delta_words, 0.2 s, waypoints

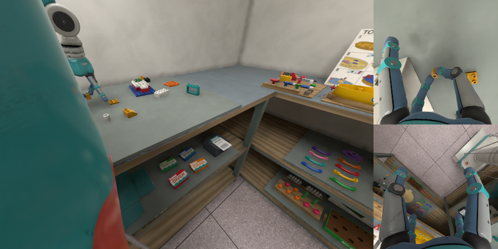R 520 -27 -135, 0 100 0, -61 0 79, 126, tips 0 -73 123, 72 0 123, 0 72 123, -72 0 123. L -374 168 451, -17 98 7, 36 -1 93, 11, tips 0 11 123, 85 0 117, 0 -14 123, -87 0 116. Base. Head 52 34. Camera 223, 0 57 82, 100 0 0

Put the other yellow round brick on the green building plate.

R right 0 ccw 1t500500500i500500500m500500500r500500500 L right 22 up 24 away 22 tipaway 0 close 11t500494497i496500502m500508496r501500501 B500500500 E500500
